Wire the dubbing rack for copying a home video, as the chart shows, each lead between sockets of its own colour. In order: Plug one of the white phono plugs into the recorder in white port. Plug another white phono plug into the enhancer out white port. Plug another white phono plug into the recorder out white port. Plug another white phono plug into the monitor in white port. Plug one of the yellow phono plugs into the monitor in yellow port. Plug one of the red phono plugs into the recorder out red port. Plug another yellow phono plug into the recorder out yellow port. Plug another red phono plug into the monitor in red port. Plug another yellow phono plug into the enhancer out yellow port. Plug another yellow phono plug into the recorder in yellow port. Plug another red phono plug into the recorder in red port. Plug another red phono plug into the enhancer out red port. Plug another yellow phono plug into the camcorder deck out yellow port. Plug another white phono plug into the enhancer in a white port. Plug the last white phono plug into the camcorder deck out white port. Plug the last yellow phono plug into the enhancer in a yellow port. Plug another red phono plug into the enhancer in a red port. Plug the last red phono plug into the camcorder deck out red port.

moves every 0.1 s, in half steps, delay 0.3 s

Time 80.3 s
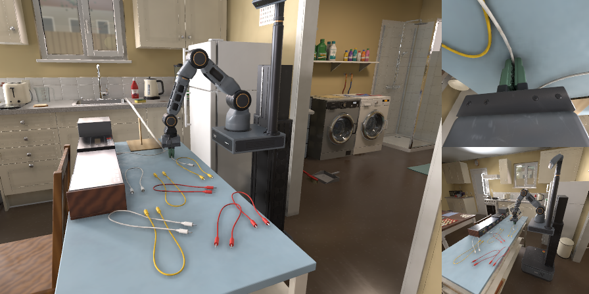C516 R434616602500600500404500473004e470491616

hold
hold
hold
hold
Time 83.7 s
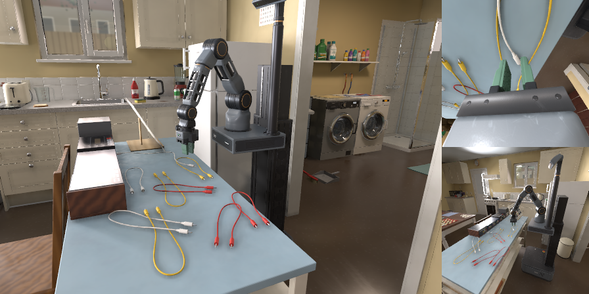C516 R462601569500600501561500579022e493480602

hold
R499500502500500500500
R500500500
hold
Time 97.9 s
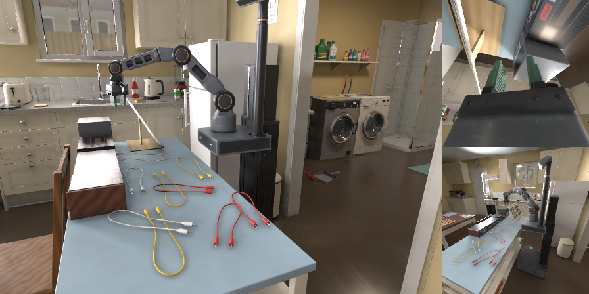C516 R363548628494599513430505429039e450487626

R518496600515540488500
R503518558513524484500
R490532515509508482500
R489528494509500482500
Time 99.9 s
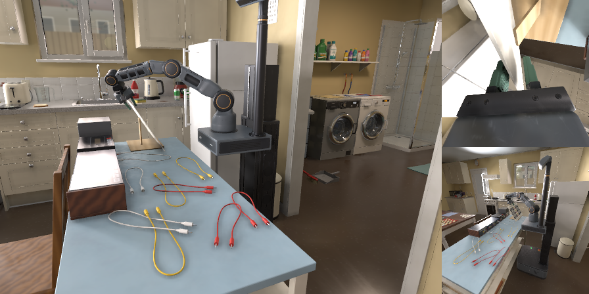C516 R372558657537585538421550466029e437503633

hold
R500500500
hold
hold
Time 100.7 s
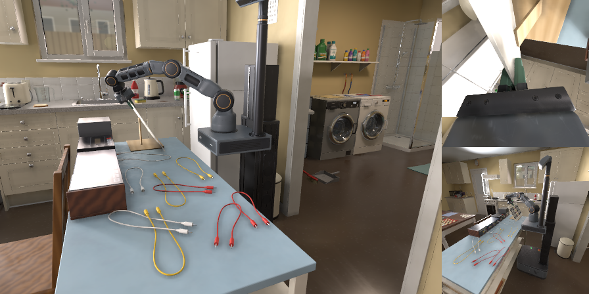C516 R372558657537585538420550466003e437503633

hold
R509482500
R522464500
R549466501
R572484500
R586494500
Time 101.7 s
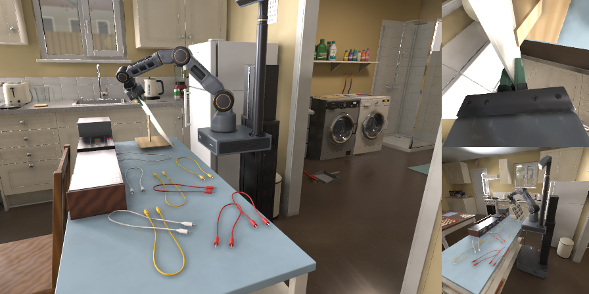C516 R393554657535585538420549465003e453484632

R534508500
R514508499
R504502500
hold
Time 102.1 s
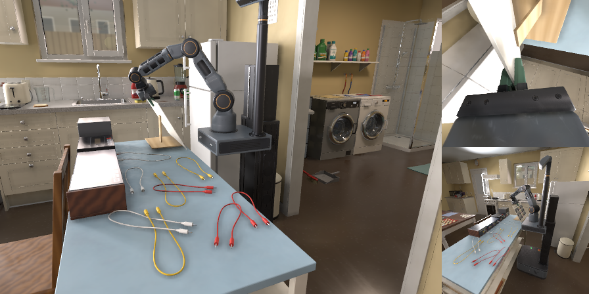C516 R404555657536585538420549466003e462477632

hold
R500498500502500496500
R501502498
R501506498
R500508500
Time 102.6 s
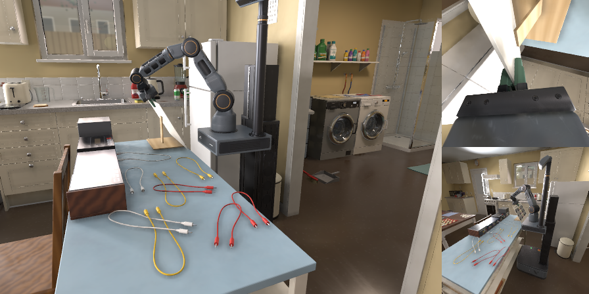C516 R404556657536585538420549466003e462477632

R500508500
R500506500
R500506500
R500506500
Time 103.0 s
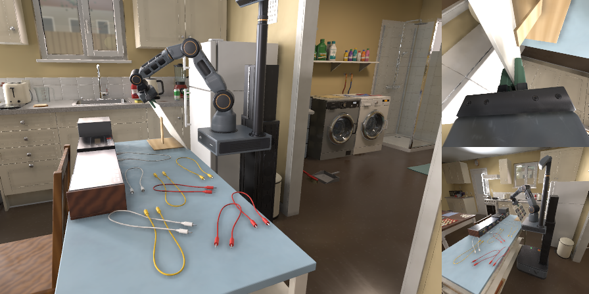C516 R404557657537585538420550466003e461478632

R501506498
R500498500
hold
hold
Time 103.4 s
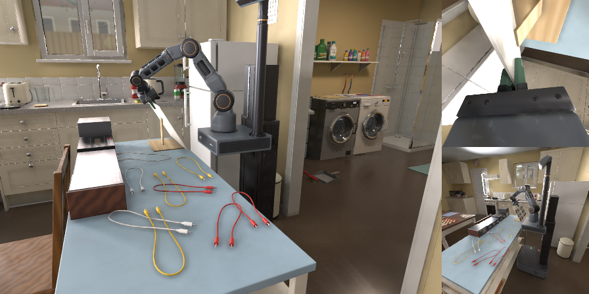C516 R404558657537585538420550466003e461478632

hold
hold
hold
R500500500500500500527
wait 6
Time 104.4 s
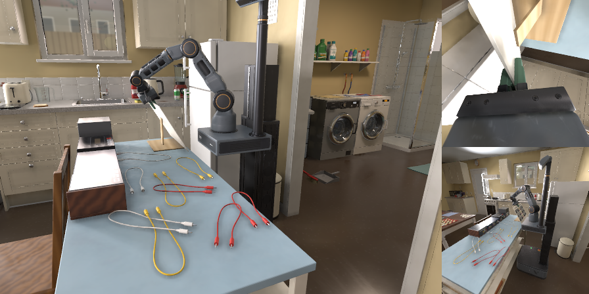C516 R404558657537585538420550466003e461478632

hold
hold
hold
hold
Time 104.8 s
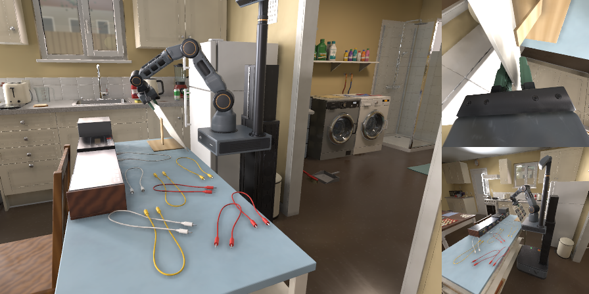C516 R404558657537585538420550466027e461478632

hold
R486474493496500512508
R471448487491500522506
R471424482486498531500
R476422476484492535492
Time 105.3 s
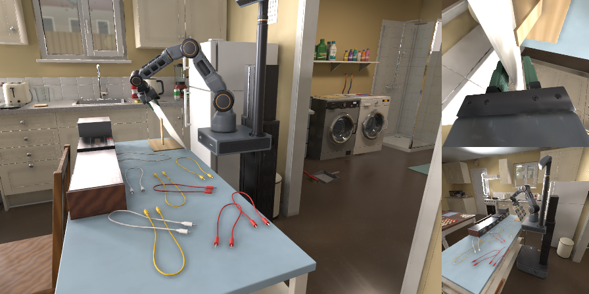C516 R403557657534586537419547465030e462477632

R485456438478470538500
R490502395473448538500
R496526376474438527500
R500534376481434515500
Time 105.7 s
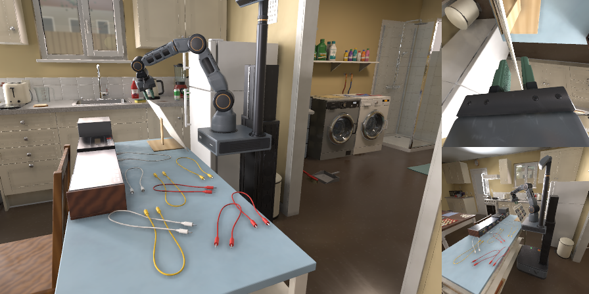C516 R398543646503597525417516447022e475471630

R509540380488434505500
R516544380492434498500
R520546380496434495500
R522548385498434495500
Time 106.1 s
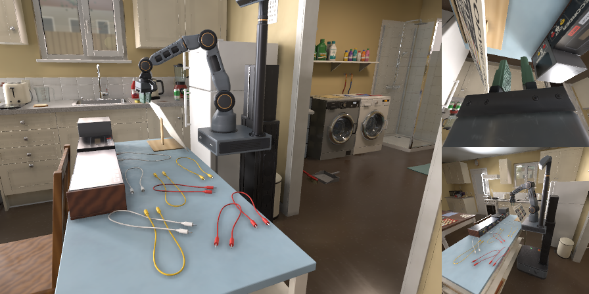C516 R398550623486598510445501416022e483468626

R525550384498434495500
R525550384498434495500
R525550384501432494500
R525550384501432494500
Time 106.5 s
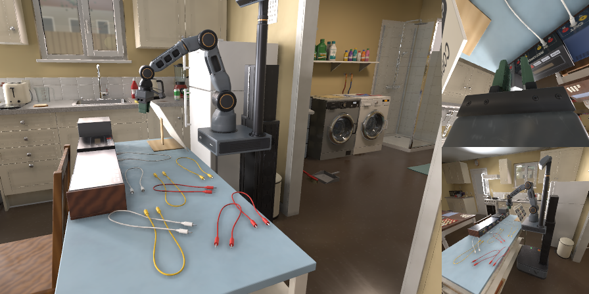C516 R404561594486599501497500400022e480469620

R524550382500432496500
R524550386500434496500
R525550384503432495500
R524548386503434495500
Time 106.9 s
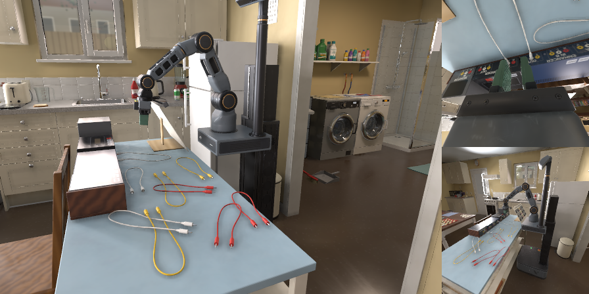C516 R408570572490599496540501408022e474473610

R526550387502434496500
R526550387502434496500
R524550386504432497500
R524550386505432498500
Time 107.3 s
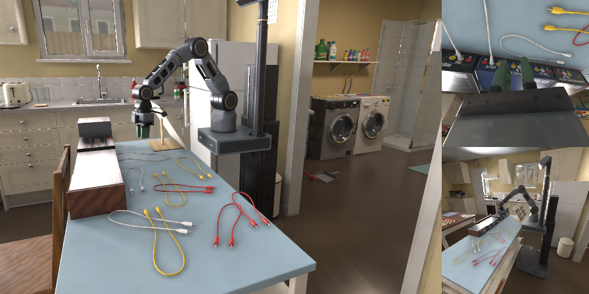C516 R415581545496600495583500444022e468481596

R524548386505434498500
R524550386503434499500
R522550390503434499500
R520546398504438500500
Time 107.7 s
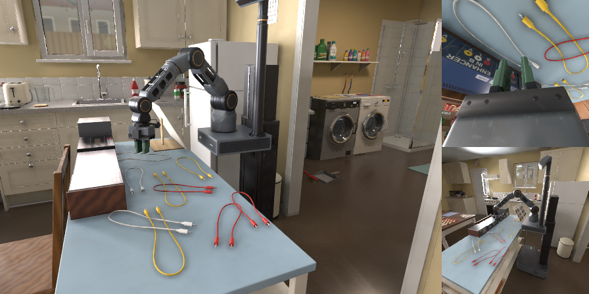C516 R419590523499600497599500485022e465495580

R516538418504450502500
R511526445502468501500
R506514472500482500500
R502508488500492500500
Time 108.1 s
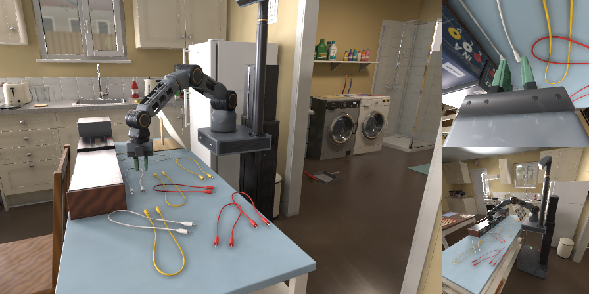C516 R424599501500600500596500528022e464513567

hold
hold
hold
hold
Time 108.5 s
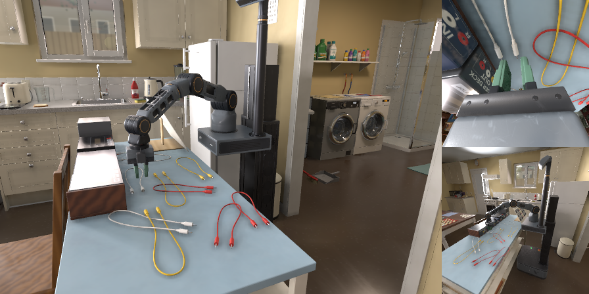C516 R424601497500600500593500537022e465519564

hold
R494524515
R492548528500498500500
R493556526
R496552516
R497538505
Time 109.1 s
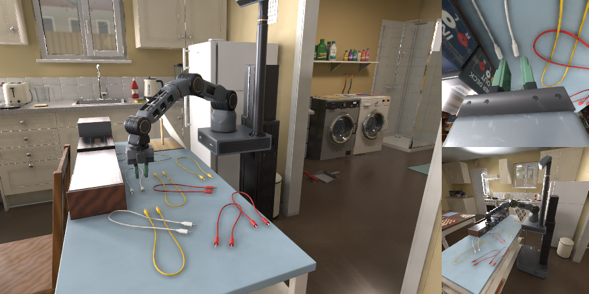C516 R424604499500600500593500536022e464519565

R499522502
R500512500
R500508500
R500506500
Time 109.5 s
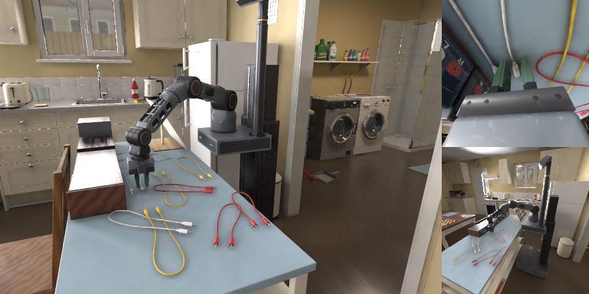C516 R423614502500600500593500537022e462523564

R500506500
R500508500
R500508500
hold
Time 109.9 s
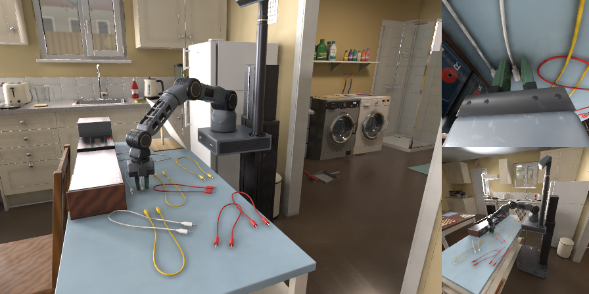C516 R423616502500600500593500537022e462524564

hold
R500506500500500500478
hold
hold
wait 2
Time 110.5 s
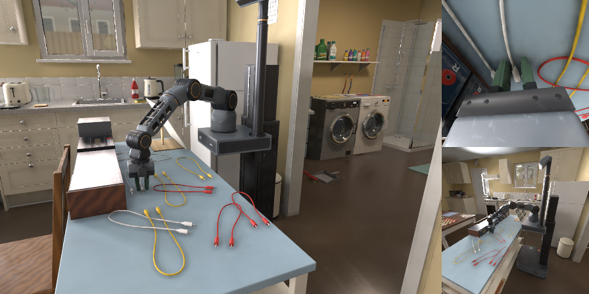C516 R423616502500600500593500537022e462524564

hold
hold
hold
R499476502
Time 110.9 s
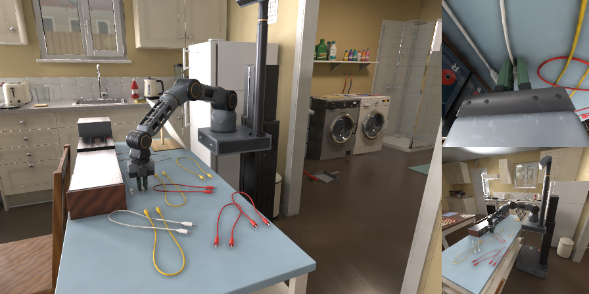C516 R423616502500600500593500537010e462524564

R498446504
R497426510500504500500
R493430526500512500500
R480446564500526500500
R469462601500540500500
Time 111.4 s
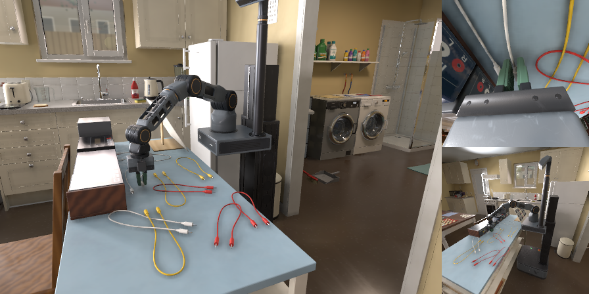C516 R423607503500600500593500536010e463517566

R465472617501548498500
R466472620503552499500
R467472618503550499500
R465474622500550500500
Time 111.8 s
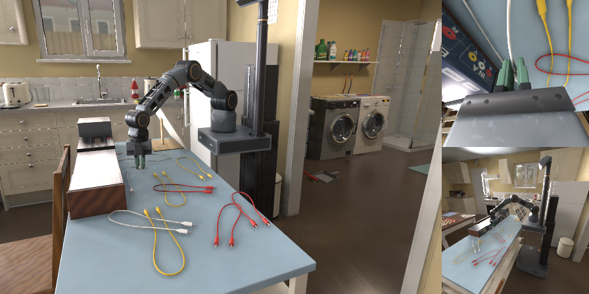C516 R417598522500600499600500510010e461501577

R458480623500552500500
R453488620503554499500
R443500612503556499500
R435512610502558501500
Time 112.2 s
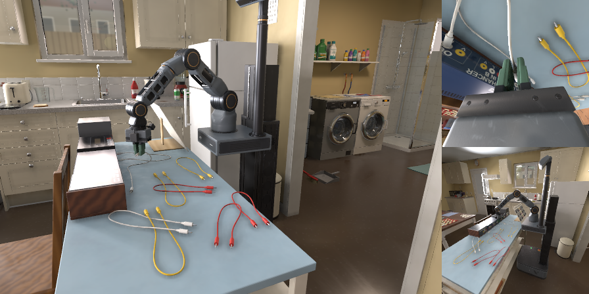C516 R409592548500600499596500472010e460490591

R431520609500558500500
R429524605500556500500
R427526600503556499500
R431524592503552499500
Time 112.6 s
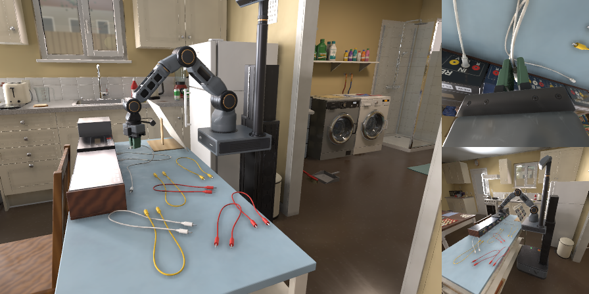C516 R393595575501600500572499430010e453490602

R444520572502542501500
R460514549501528503500
R480506526500514500500
R490502511500506500500
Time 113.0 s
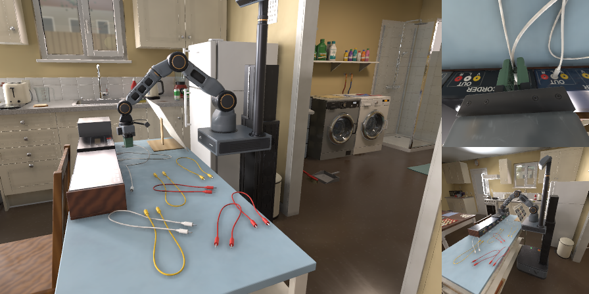C516 R381599591501600500546500411010e444496610

hold
R500500500
R500500500500500500500
hold
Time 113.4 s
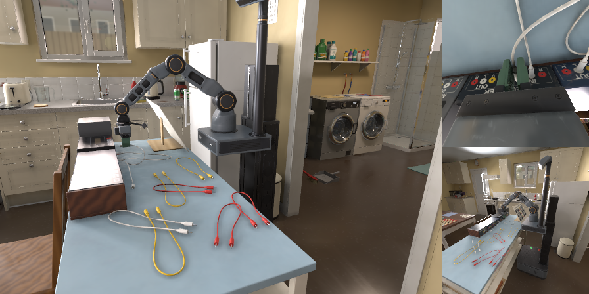C516 R378600595501600500539500408010e442498612

R500500500
hold
hold
hold
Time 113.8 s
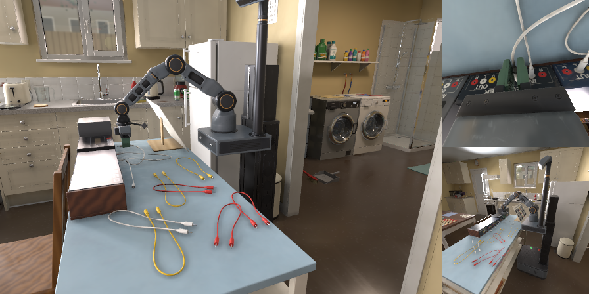C516 R378600595501600500539500408010e442498612

R488500527
R474500558
R466502577
R464504581
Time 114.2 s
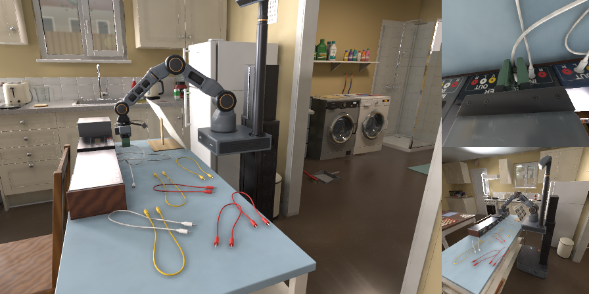C516 R377600596501600501540500408010e442498613

R469514572
R473524560
R482530534
R491528509
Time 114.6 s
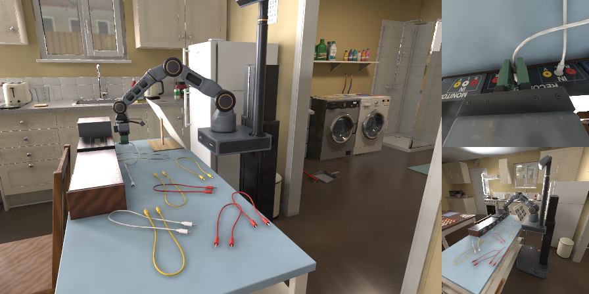C516 R370601613501600500539499408010e438502621

R496518498
R498508499
R500502500
hold
